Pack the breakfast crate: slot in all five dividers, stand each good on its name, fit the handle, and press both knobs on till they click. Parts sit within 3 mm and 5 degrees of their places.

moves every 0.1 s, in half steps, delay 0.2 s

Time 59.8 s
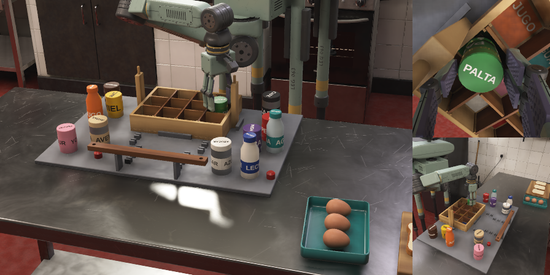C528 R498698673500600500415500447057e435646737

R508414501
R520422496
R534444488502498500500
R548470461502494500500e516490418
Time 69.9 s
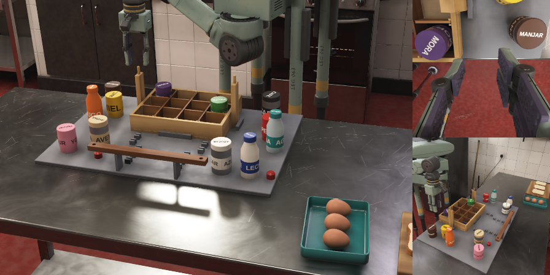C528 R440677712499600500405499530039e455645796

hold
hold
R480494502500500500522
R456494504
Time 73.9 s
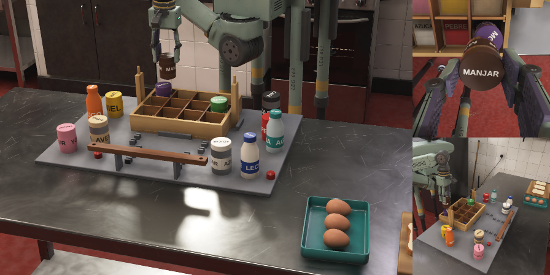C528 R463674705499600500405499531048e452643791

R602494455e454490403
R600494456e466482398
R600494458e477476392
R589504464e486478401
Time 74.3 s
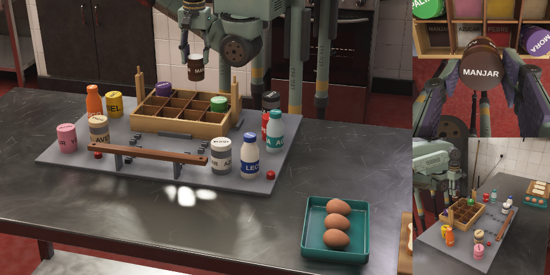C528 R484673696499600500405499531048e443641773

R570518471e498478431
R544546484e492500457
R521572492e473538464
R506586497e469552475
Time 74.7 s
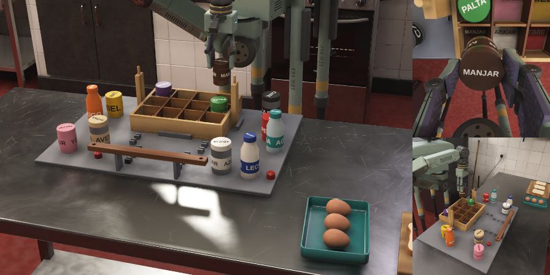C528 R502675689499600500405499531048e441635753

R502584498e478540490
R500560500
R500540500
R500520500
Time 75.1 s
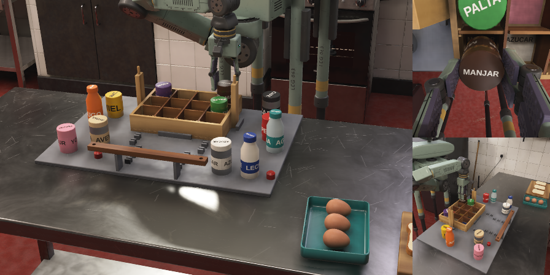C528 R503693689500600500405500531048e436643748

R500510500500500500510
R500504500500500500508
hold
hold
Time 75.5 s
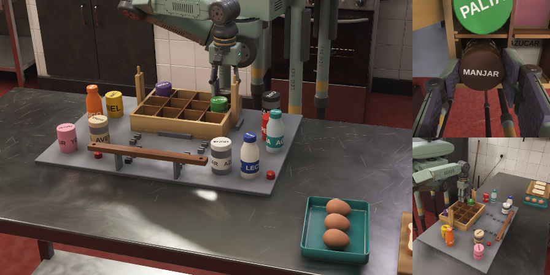C528 R503697689500600500405500531050e435645748

hold
hold
R500478500500500500507
R502456500
R508444499
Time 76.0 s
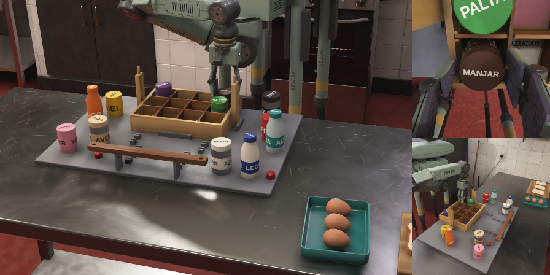C528 R503697689500600500405500531057e435645748

R520446496500502500500e510474478
R550458485500504500500e508478430
R579474474500506500500e511486378
R590490457500508500500e520494350
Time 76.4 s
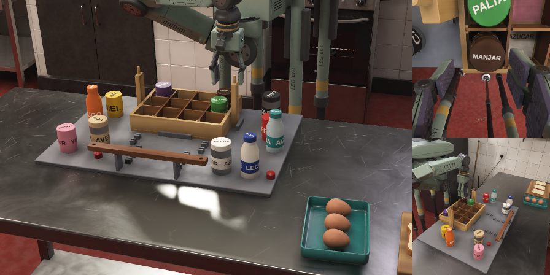C528 R506685688500600500405500532064e437641746

R586500446500510500500e530502348
R575504432500510498500e539514355
R562504416500512498500e542524373
R542506403500512498500e540526397
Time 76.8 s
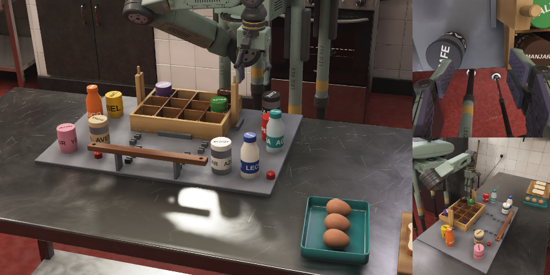C528 R525683679499600500407499537064e442638717

R525508400498510498500e536516429
R509516405498508500500e526510453
R499524415498506500500
R494530442
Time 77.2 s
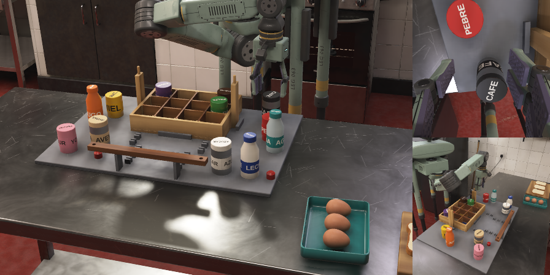C528 R534685658500600501410500545064e452642694

R493530471498502498500
R494518491
hold
hold
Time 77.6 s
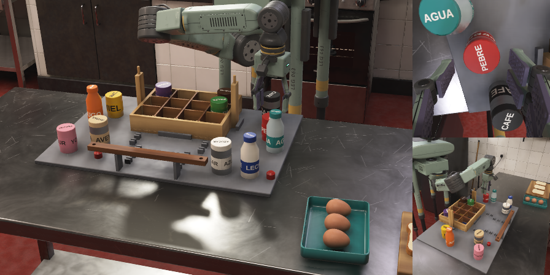C528 R533691648500600501412500547064e454645688

hold
R500516498
R500534498
R500536500
R500530500500500500478
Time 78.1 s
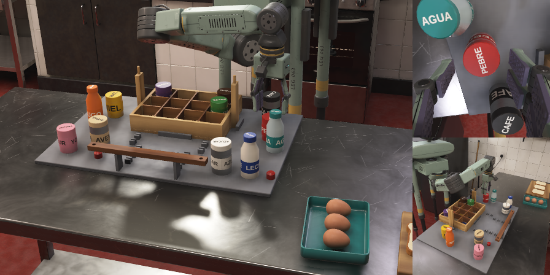C528 R533692648500600500412500547063e454646689

R500520500
R500514500
hold
hold
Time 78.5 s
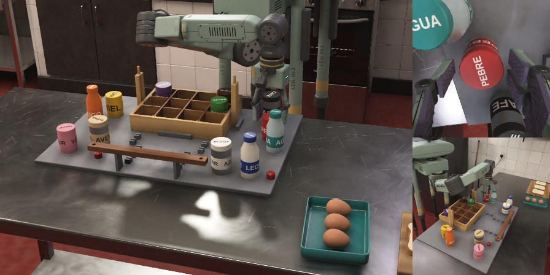C528 R533699648500600500412500547060e453648688

R500500500
hold
hold
R500500500500500500490
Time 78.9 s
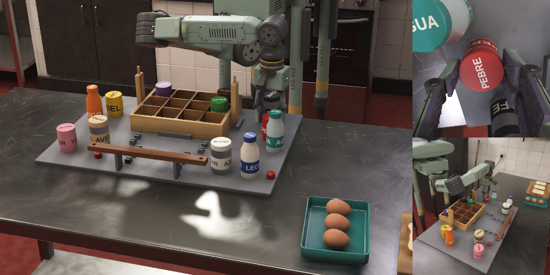C528 R533700648500600500412500547049e453649688

hold
hold
R500480500
R498458500
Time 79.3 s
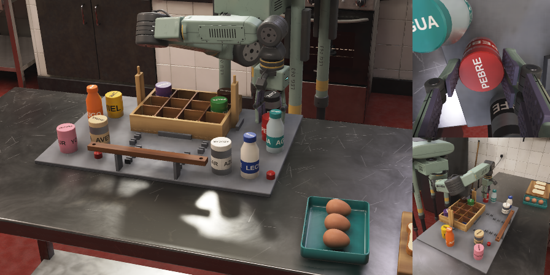C528 R533700648500600500412500547048e453649688

R488442500500502500500
R471440499500504500500
R441450498500510500500e474496537
R415464501500516500500
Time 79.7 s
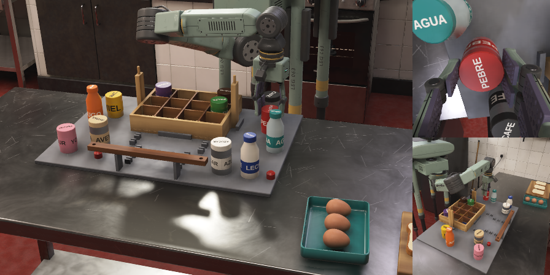C528 R532692648500600500412500547048e453645690

R400474508500522500500
R399480516500526502500
R399482524500530502500
R402484534500534502500e464510582
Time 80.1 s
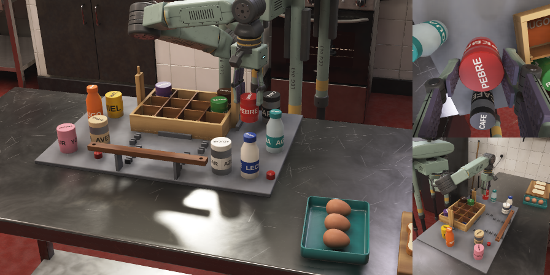C528 R515683648501600500418501557048e445645701

R410486545500536500500
R418488553502536500500
R427486566502536502500
R436486574500536502500
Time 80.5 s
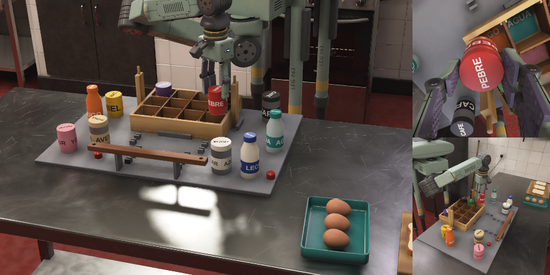C528 R494680655501600499434501575048e437647719

R444486585500536502500e499490618
R453486592502532500500e512482626
R463486598502528500500e518492623
R471488599502526500500e521506614
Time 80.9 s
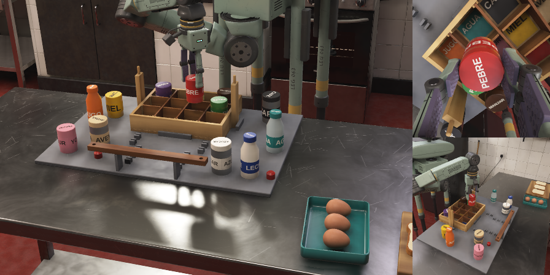C528 R479677671500600499457501590048e434647743

R480500593502520500500e532502612
R488514579502514500500e534504600
R493538552502508500500e520518567
R496562525502504500500e514516546
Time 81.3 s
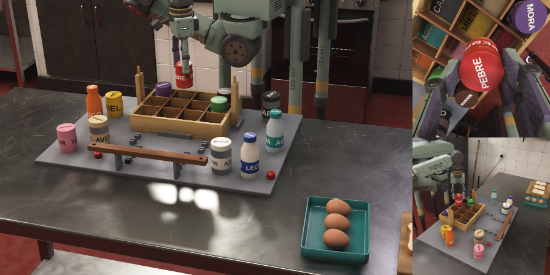C528 R472675691500600499475501597048e439647769

R499576506e515506536
R500576502e508512523
R500558500
R500536500
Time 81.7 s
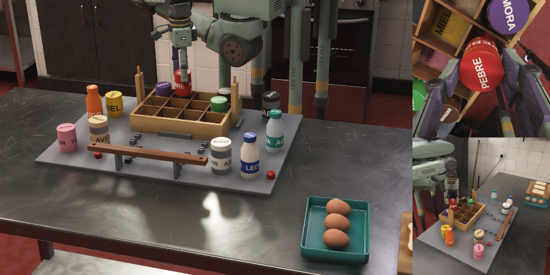C528 R471688699500600500479500598048e443650781

R500520500
R500510500498500500510
R500504500500500500508
hold
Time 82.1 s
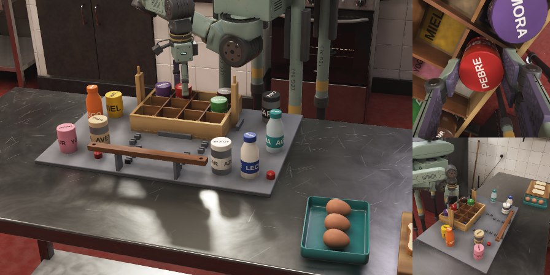C528 R471697699500600500479500598048e442653783

R502498500500500500500
hold
R500500500
hold
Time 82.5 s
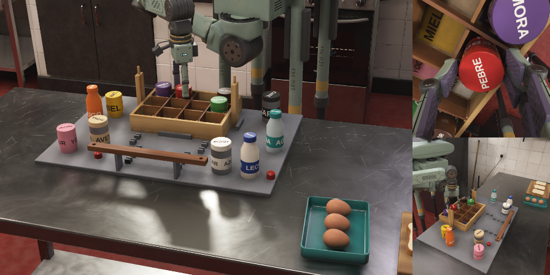C528 R472698699500600500479500598056e442653783

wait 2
R500478500500500500507
R498458500
R486448499500498500500
R467448498500492500500
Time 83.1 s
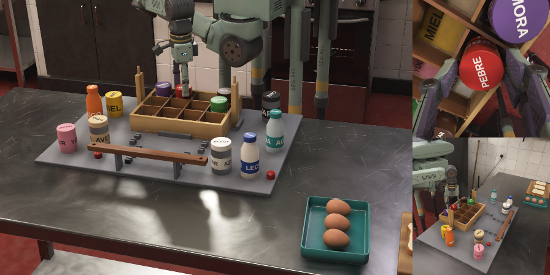C528 R471696699500600500479500598056e443653783

R442448494500486500500e504488499
R421450492500480500500e508480499
R409448492500474500500e503484493
R407450492500470502500e506476491
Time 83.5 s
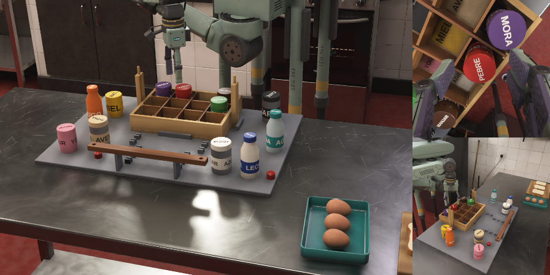C528 R464684698500600500473500596063e444650782

R411454492500470502500e501480484
R417460491500472502500e492492477
R421480492500474502500e497488482
R423502491500476502500e498492488
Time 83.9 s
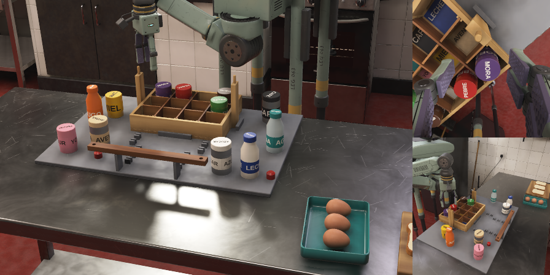C528 R445673696501600500454501589063e444646780

R430532492500480502500e488516492
R438560493500484502500e483534497
R450576495500488502500e496518509
R461576497498490502500e500514512
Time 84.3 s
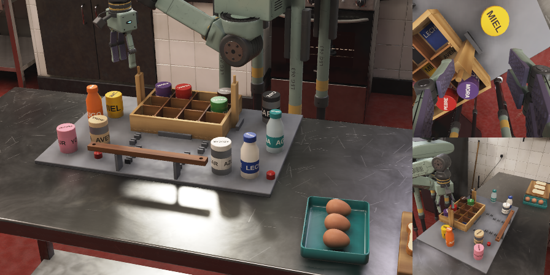C528 R429673694501600500439500579063e442646777

R473560499498494502500
R483542497
R493518497
hold
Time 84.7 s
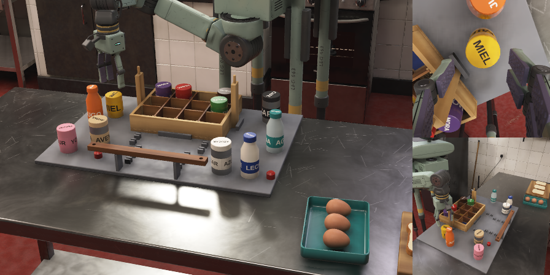C528 R420688694501600500433500574063e441651778

hold
hold
R502518500
R502534500
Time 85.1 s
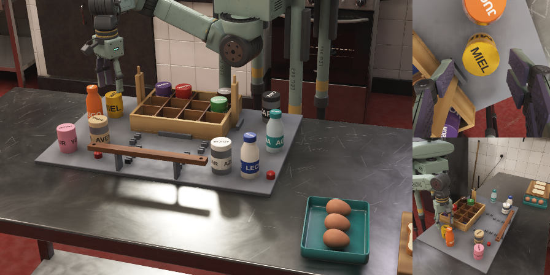C528 R419691693500600500433500574063e441652778

R500538500
R500530500500500500478
R500522500
R498514500
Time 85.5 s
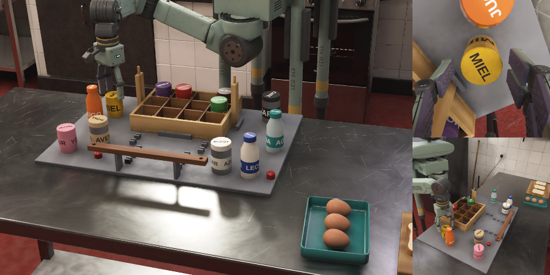C528 R419697693500600500433500574063e440654779

hold
hold
hold
hold
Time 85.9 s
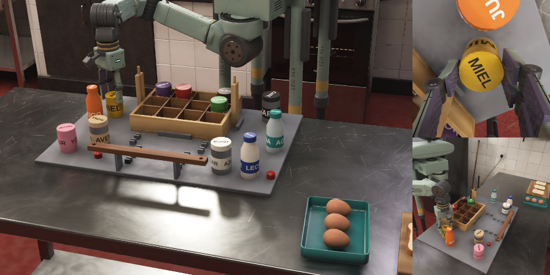C528 R419700693500600500433500574049e440656779

hold
R500478500500500500490
R502454498
R510438488
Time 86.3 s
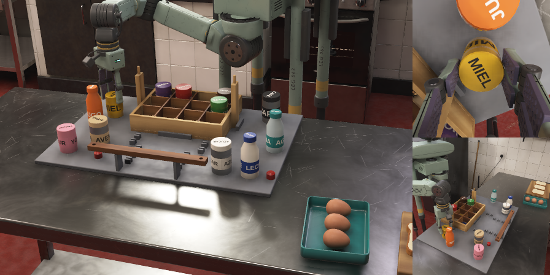C528 R419699693500600500433500574049e440656779

R520434474
R534434453
R551438442
R563442442
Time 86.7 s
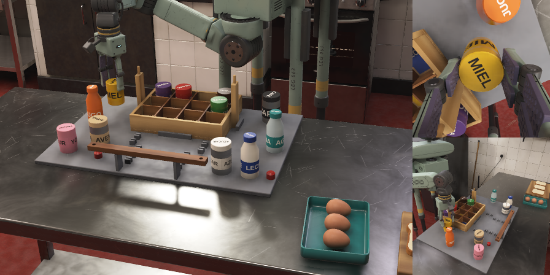C528 R422686689500600500433500574048e440650776

R568450451e493478452
R579468464e487498460
R589490476e493498475
R601502496e503492493
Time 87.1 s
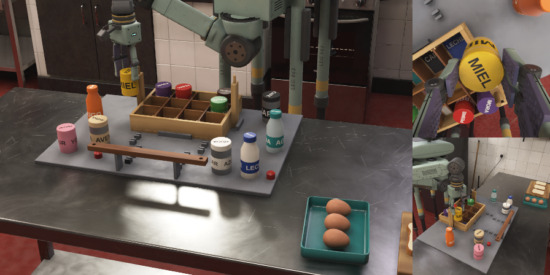C528 R436675678499600500433500575048e440642765

R602506514e510488508
R592508528e503502516
R577514535e499512518
R550536528
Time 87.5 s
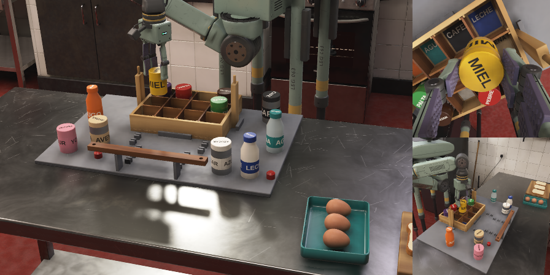C528 R457675678499600500433499574048e440640763

R523558514
R507576507
R500580502
R500562500
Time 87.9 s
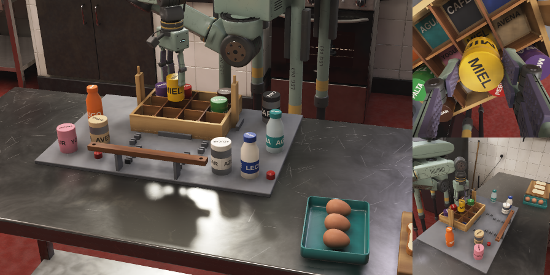C528 R467685683500600500433500574048e439644766

R500538500
R500520502
R500512500500500500510
R500504500500498500508
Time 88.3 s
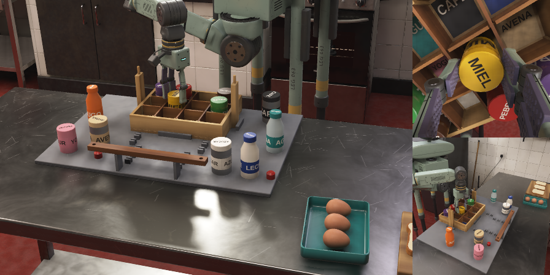C528 R467697683500600500433500574048e437649768

hold
R500500500500500500500
hold
hold
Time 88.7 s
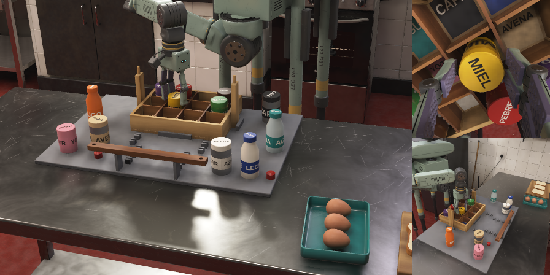C528 R466698683500600500433500574057e437650768

hold
R500478500500500500507
R498458498
R482452489
R462456478
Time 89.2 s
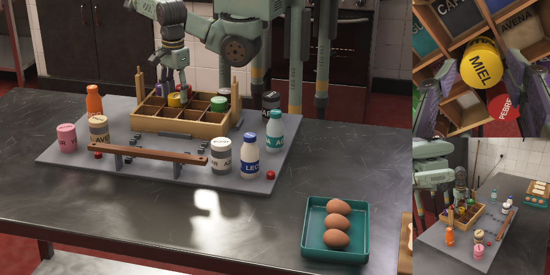C528 R466695683500600500433500574058e437649768

R437470465
R419482454
R410492449
R407496448
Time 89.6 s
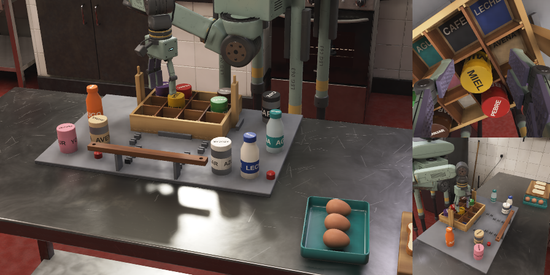C528 R456686677500600500433500574064e438646764

R407500446
R407500446
R407500448
R405498448
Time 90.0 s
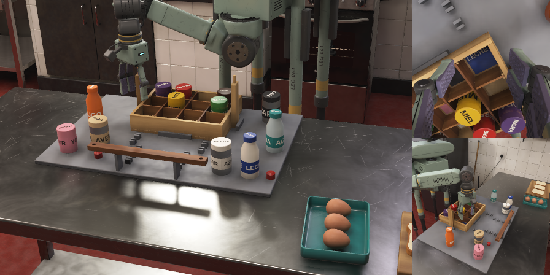C528 R437686666501600500433500574064e435647754

R407498448
R407500446
R407502446
R407504448
